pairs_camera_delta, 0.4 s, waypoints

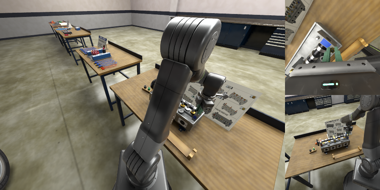R 359 103 652, 0 75 66, -7 65 -75, 13. Base. Camera 703, 0 -75 -66

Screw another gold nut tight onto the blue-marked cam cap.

position x=+0 y=-1 z=+0 rotation rx=+0.0 ry=+22.1 rz=+19.4 grip=-13 | base forward=+0 left=+0 turn_left=+0.0
